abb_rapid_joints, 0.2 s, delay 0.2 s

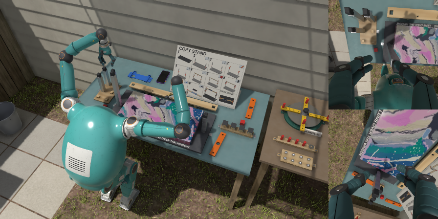R joints 124 120 -60 117 113 -110 -4, 368 -431 974, 6 -7 -100, 82 58 1, 59, tips 0 -39 145, 12 37 147, -12 37 147. L joints 159 64 -81 84 -53 115 -26, 457 144 1104, -4 0 -100, 1 -100 0, 47, tips 0 33 145, 12 -32 147, -12 -32 147. Torso joints 293. Base. Camera -768 -876 2346, 59 29 -75, 40 -92 -4
T_ROB_R: MoveAbsJ [123.9,119.8,-60.3,117.4,113.3,-109.7,-3.7], vmax, fine, tool0;
T_ROB_R: g_MoveTo 58.9;
T_ROB_R: Set_thumb [0.0,-38.6,145.0];
T_ROB_R: Set_index [11.5,37.4,146.6];
T_ROB_R: Set_middle [-11.5,37.5,146.5];
T_ROB_L: MoveAbsJ [159.4,63.6,-80.9,84.1,-52.6,115.4,-26.1], vmax, fine, tool0;
T_ROB_L: g_MoveTo 47.3;
T_ROB_L: Set_thumb [0.0,32.8,145.0];
T_ROB_L: Set_index [11.5,-31.6,146.6];
T_ROB_L: Set_middle [-11.5,-31.6,146.5];
Set_torso [293.2];
Set_base [0.0,0.0,0.0];

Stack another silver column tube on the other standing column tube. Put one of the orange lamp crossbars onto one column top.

T_ROB_R: MoveAbsJ [117.7,126.4,-62.6,107.3,108.4,-109.2,9.3], vmax, fine, tool0;
T_ROB_R: g_MoveTo 59.5;
T_ROB_R: Set_thumb [0.0,-38.8,145.0];
T_ROB_R: Set_index [11.5,37.8,146.7];
T_ROB_R: Set_middle [-11.5,37.8,146.6];
T_ROB_L: MoveAbsJ [152.3,75.6,-81.4,92.2,-60.0,111.6,-32.7], vmax, fine, tool0;
T_ROB_L: g_MoveTo 48.1;
T_ROB_L: Set_thumb [0.0,32.9,144.9];
T_ROB_L: Set_index [11.5,-32.5,146.4];
T_ROB_L: Set_middle [-11.5,-31.6,146.4];
Set_base [0.0,0.1,0.0];
